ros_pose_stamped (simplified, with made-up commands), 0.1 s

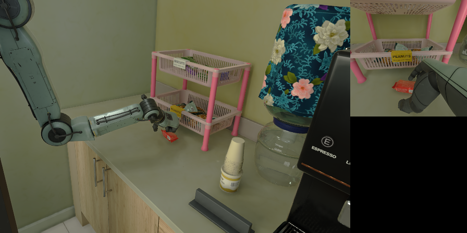R 619 -181 75, 34 47 -82, 84 -54 4, 43, tips 20 14 149, 19 99 150, 8 52 90, -13 49 80. Base. Camera -292 -818 632, 77 49 -40, 56 -82 8
pose: {position: {x: 0.6189, y: -0.1810, z: 0.0747}, orientation: {x: -0.835, y: -0.460, z: -0.274, w: 0.128}}
gripper: {position: 0.0427}
thumb: {thumb_x: 0.0195, thumb_y: 0.0138, thumb_z: 0.1489}
index: {index_x: 0.0194, index_y: 0.0988, index_z: 0.1501}
middle: {middle_x: 0.0083, middle_y: 0.0524, middle_z: 0.0900}
ring: {ring_x: -0.0134, ring_y: 0.0486, ring_z: 0.0799}
base: {forward: 0.0000, left: 0.0000, turn_left: 0.000}

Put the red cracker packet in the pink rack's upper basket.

pose: {position: {x: 0.6264, y: -0.1835, z: 0.0696}, orientation: {x: -0.835, y: -0.461, z: -0.273, w: 0.128}}
gripper: {position: 0.0425}
thumb: {thumb_x: 0.0196, thumb_y: 0.0136, thumb_z: 0.1489}
index: {index_x: 0.0195, index_y: 0.0992, index_z: 0.1501}
middle: {middle_x: 0.0083, middle_y: 0.0524, middle_z: 0.0901}
ring: {ring_x: -0.0134, ring_y: 0.0488, ring_z: 0.0801}
